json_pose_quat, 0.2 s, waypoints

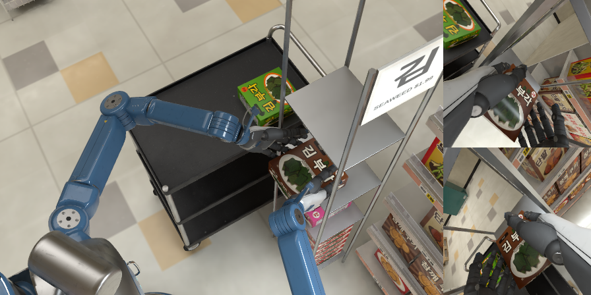R 804 87 1180, 29 91 -30, 65 -42 -63, 65, tips 96 126 123, 48 203 138, 7 221 142, -32 207 136, -69 172 121. L 803 112 1181, 31 -90 -31, -65 -44 63, 60, tips 91 -130 121, 48 -204 136, 8 -219 144, -32 -206 139, -69 -171 122. Camera 308 -475 2728, 18 43 -88, 87 -49 -6
{"right": {"position": [0.804, 0.087, 1.180], "rotation": [0.493, -0.779, -0.213, -0.324], "gripper": 0.065, "thumb": [0.096, 0.126, 0.123], "index": [0.048, 0.203, 0.138], "middle": [0.007, 0.221, 0.142], "ring": [-0.032, 0.207, 0.136], "little": [-0.069, 0.172, 0.121]}, "left": {"position": [0.803, 0.112, 1.181], "rotation": [0.489, 0.781, -0.208, 0.329], "gripper": 0.060, "thumb": [0.091, -0.130, 0.121], "index": [0.048, -0.204, 0.136], "middle": [0.008, -0.219, 0.144], "ring": [-0.032, -0.206, 0.139], "little": [-0.069, -0.171, 0.122]}}

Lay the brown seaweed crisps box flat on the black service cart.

{"right": {"position": [0.798, 0.091, 1.191], "rotation": [0.500, -0.773, -0.214, -0.325], "gripper": 0.056, "thumb": [0.089, 0.131, 0.120], "index": [0.048, 0.205, 0.136], "middle": [0.008, 0.218, 0.146], "ring": [-0.032, 0.208, 0.136], "little": [-0.068, 0.170, 0.124]}, "left": {"position": [0.797, 0.108, 1.192], "rotation": [0.498, 0.774, -0.208, 0.329], "gripper": 0.053, "thumb": [0.086, -0.132, 0.120], "index": [0.048, -0.201, 0.140], "middle": [0.009, -0.215, 0.148], "ring": [-0.031, -0.204, 0.141], "little": [-0.068, -0.169, 0.124]}}
